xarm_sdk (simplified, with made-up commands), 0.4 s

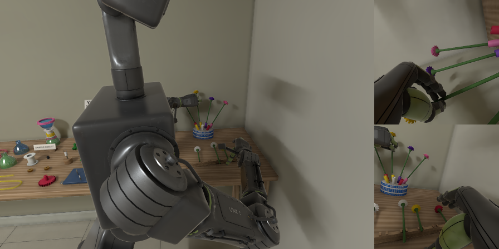R 405 316 116, -11 65 -75, 56 67 49, 96, tips 15 -12 123, 21 106 124, 4 106 125, -13 107 122, -28 104 102. L 350 761 223, 56 79 -25, -83 52 -20, 3, tips 15 -36 124, 24 -54 126, 6 -56 125, -10 -41 62, -22 -40 56. Base. Camera 63 -461 637, 16 90 -41, 98 -19 -4
right.set_servo_cartesian([404.8, 316.3, 115.9, 146.8, -26.1, 155.9])
right.set_gripper_position(850)
right.move_thumb(15.0, -12.0, 123.1)
right.move_index(21.1, 105.7, 124.2)
right.move_middle(4.0, 106.3, 125.3)
right.move_ring(-12.5, 106.7, 121.6)
right.move_little(-28.1, 104.4, 102.2)
left.set_servo_cartesian([349.9, 760.9, 223.4, -141.0, 71.3, -84.4])
left.set_gripper_position(30)
left.move_thumb(15.3, -36.3, 124.2)
left.move_index(24.2, -53.8, 125.9)
left.move_middle(6.3, -55.7, 125.0)
left.move_ring(-9.8, -41.0, 61.6)
left.move_little(-21.7, -40.1, 56.0)
base.move(0.0, 0.0, 0.0)

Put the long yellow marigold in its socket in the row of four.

right.set_servo_cartesian([404.5, 316.3, 116.0, 146.8, -26.1, 155.9])
left.set_servo_cartesian([350.5, 759.5, 220.1, -138.5, 69.5, -82.1])
left.set_gripper_position(1)
left.move_thumb(15.3, -40.2, 123.4)
left.move_index(23.7, -51.8, 125.2)
left.move_middle(6.2, -54.5, 124.4)
left.move_ring(-9.8, -41.1, 61.4)
left.move_little(-21.4, -40.2, 56.1)
base.move(-0.2, -0.1, 0.0)
